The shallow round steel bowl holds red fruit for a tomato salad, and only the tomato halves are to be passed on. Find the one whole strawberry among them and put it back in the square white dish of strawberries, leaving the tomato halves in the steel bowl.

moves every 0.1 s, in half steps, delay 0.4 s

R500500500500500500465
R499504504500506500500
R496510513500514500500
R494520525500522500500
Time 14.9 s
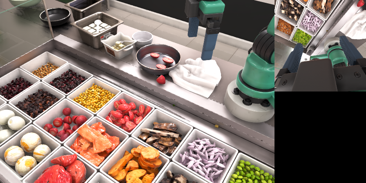C543 R531574364500600500484500599076

R492528538500530500500
R488536547500534500500
R485542553500536500500
R485546557500536500500
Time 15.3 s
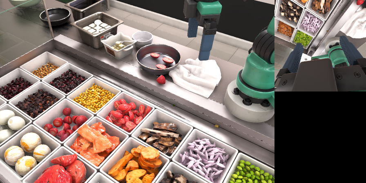C543 R530577367500600500494500600057

R486550559500536500500
R485550557502536500500
R485550557502536500500
R485550557500536500500
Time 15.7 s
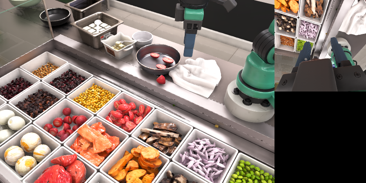C543 R527586378500600500521500598041

R485550557500536500500
R485552557500536500500
R485554555502536500500
R484554551502536502500
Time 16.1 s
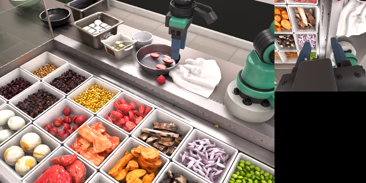C543 R524597391500600500546500589041

R486556549500536502500
R488558547500536500500
R489558542500536500500
R491554532500536500500
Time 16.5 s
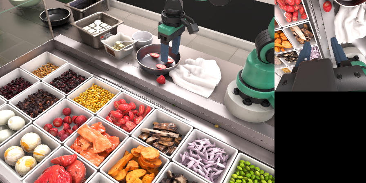C543 R520609403500600500569500572041

R494550523500536500500
R496538515502532500500
R499526506502526500500
R500516502500516500500
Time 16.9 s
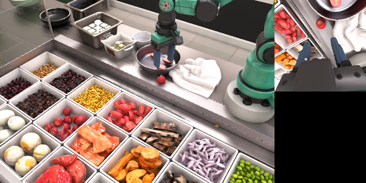C543 R518622412500600500586501551041

hold
hold
R500502498500500500500
R500514498
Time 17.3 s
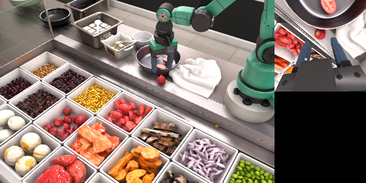C543 R518628414500600500594500533041

R498528500
R500538500
R500544500500500500497
R500538500500500500496
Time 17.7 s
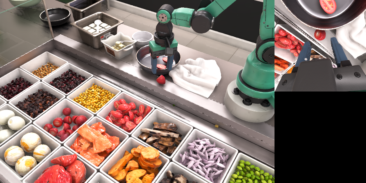C543 R518630414500600500594500533041

R500528500
R500514500500500500497
hold
R500500500500500500497
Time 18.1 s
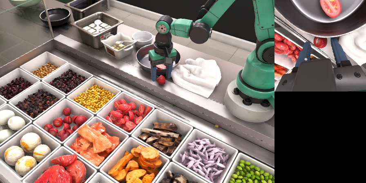C543 R518638414500600500594500533037

hold
R500500500500500500497
hold
R500500500500500500497
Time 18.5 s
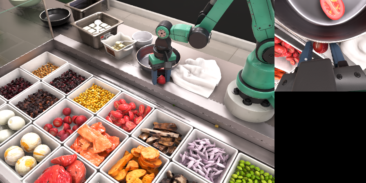C543 R518640414500600500594500533031

hold
R500496500
R500484500500500500496
R498470498500500500508
R495452497
R493442495
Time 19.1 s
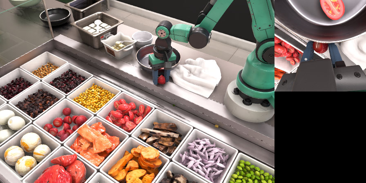C543 R518640414500600500594500533028

R489448494
R487462494
R491480497
R498494498
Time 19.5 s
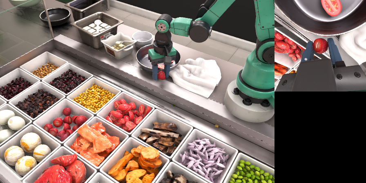C543 R517632414500600500594500533028

hold
hold
R485498494500492502500
R467498485503482506500
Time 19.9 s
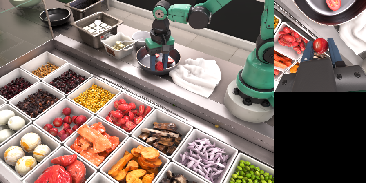C543 R515625413500600500594500533028

R447502474506474509500
R429504465506468511500
R416508461506464513500
R412514460506464513500
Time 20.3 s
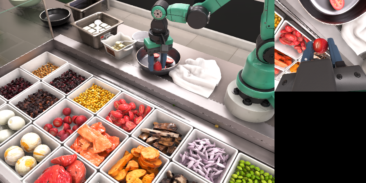C543 R512625411498600501592501539028

R412520458506466513500
R409522456506464513500
R411524456506464513500
R411528456506464513500
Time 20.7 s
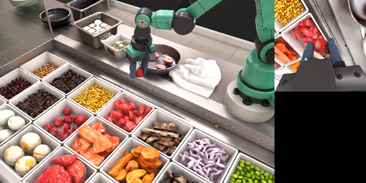C543 R494627403489599504579506561028

R416532457506466513500
R414536458507464515500
R418540461506464513500
R420544461508464513500
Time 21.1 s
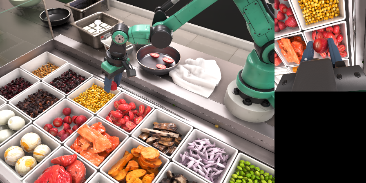C543 R475632393478597505559509580028

R432546467508466513500
R443548473506466513500
R460548480504470511500
R473544486503478508500
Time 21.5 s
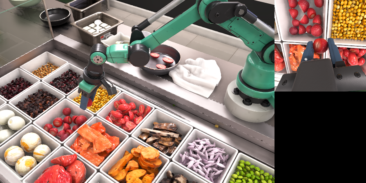C543 R457641384468595503534509593028

R487534494503488504500
R496522499
R500512500
hold
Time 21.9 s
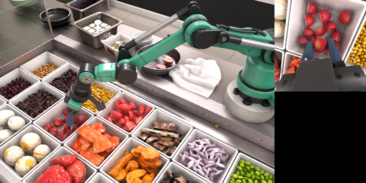C543 R447651380461592499513507599028

hold
hold
R500504500502502500510
hold
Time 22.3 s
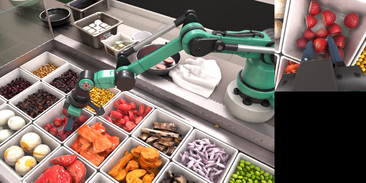C543 R447654379460592498511507599028

hold
R498504502500500500500
hold
hold
R502498502
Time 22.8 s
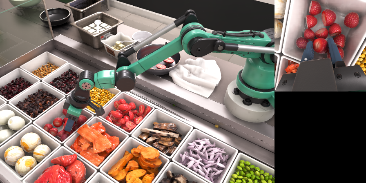C543 R447654379460592498511507599034

R502486502
R506466501
R511446502
R516432501500500500537
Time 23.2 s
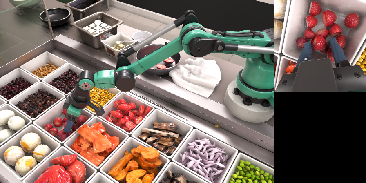C543 R447654379460591498511507599038

R521420503
R525418502
R529422501
R525436502
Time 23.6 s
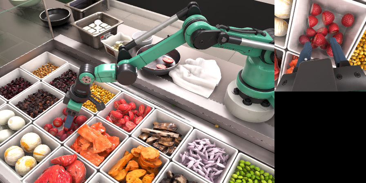C543 R449645379460592498511507599038

R518454501
R510474500
hold
hold
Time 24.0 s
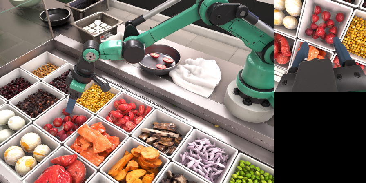C543 R454628380460592498511507599072

R500500500
hold
hold
hold
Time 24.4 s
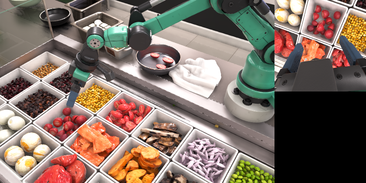C543 R456623380460592498511507599075

hold
hold
hold
hold
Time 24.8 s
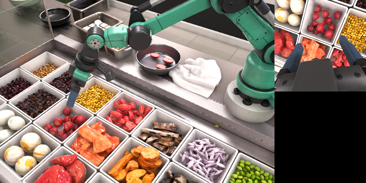C543 R456623380460592498511507599075

hold
hold
hold
hold
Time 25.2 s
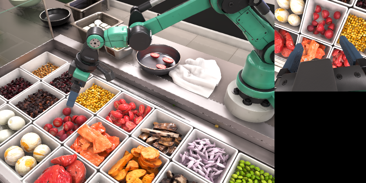C543 R456623380460592498511507599075

done
